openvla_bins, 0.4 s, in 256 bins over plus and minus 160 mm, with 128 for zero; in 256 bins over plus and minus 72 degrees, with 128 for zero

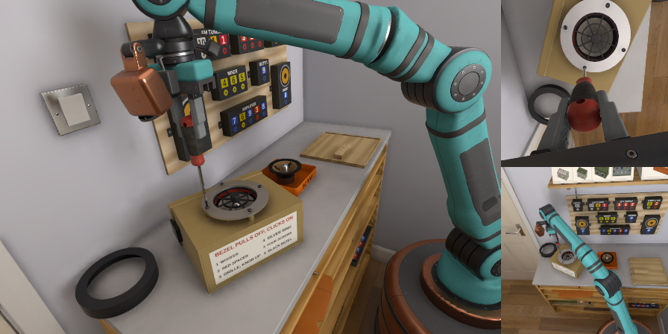R -111 -69 500, 10 88 46, 89 12 -43, 30. Camera 1301, -10 -88 -46

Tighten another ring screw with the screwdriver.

127 129 128 120 55 90 49
